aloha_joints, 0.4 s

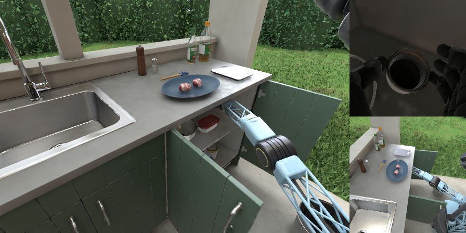R joints -68 70 -17 28 83 51 4, 387 1088 160, -33 87 -37, 92 38 8, 87, tips 0 -49 175, 30 61 178, 0 61 178, -30 53 178. Torso joints 23. Camera -371 329 764, 55 63 -55, 76 -65 1
[-1.180, 1.213, -0.292, 0.491, 1.455, 0.895, 0.074, 0.57, 0.000, -0.049, 0.175, 0.030, 0.061, 0.178, 0.000, 0.061, 0.178, -0.030, 0.053, 0.178, 0.023]

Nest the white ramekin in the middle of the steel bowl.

[-1.165, 1.211, -0.246, 0.492, 1.563, 1.148, -0.120, 0.47, 0.000, -0.038, 0.174, 0.030, 0.061, 0.178, 0.000, 0.061, 0.178, -0.030, 0.039, 0.177, 0.023]
